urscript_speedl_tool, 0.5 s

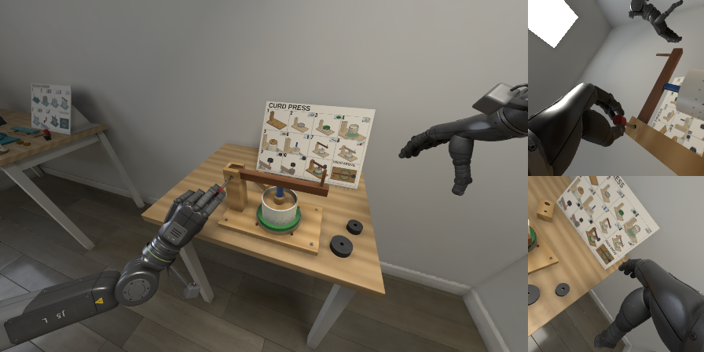R 358 221 320, 0 100 0, -9 0 100, 96, tips 15 -22 118, 21 115 119, 4 115 120, -13 116 117, -28 113 96. L -119 293 323, 35 -1 94, -51 84 20, 12, tips 14 -33 124, 24 -59 125, 5 -61 125, -10 -43 56, -22 -42 51. Base. Head 2 26. Camera 451, 0 59 81, 100 1 0

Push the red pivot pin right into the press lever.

speedl(in_tool([0.000, 0.000, 0.000, 0.00, 0.00, 0.00]), a=5) # right
rq_move(0) # right
set_thumb([0.000, 0.000, 0.000]) # right
set_index([0.000, 0.000, 0.000]) # right
set_middle([0.000, 0.000, 0.000]) # right
set_ring([0.000, 0.000, 0.000]) # right
set_little([0.000, 0.000, 0.000]) # right
speedl(in_tool([-0.001, 0.000, 0.025, 0.01, 0.01, 0.00]), a=5) # left
rq_move(254) # left
set_thumb([0.000, 0.000, 0.000]) # left
set_index([0.000, 0.000, 0.000]) # left
set_middle([0.000, 0.000, 0.000]) # left
set_ring([0.000, 0.000, 0.000]) # left
set_little([0.000, 0.000, 0.000]) # left
set_base([0.000, 0.000, 0.000])
set_head([0.00, 0.00])
